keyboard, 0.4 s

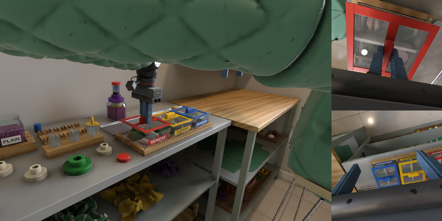R 239 55 686, 0 100 0, -69 0 -73, 110. L -59 236 660, 0 100 0, -73 0 68, 15. Base. Camera 1164, 2 29 96, 100 -6 0

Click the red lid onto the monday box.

L> f14 x15
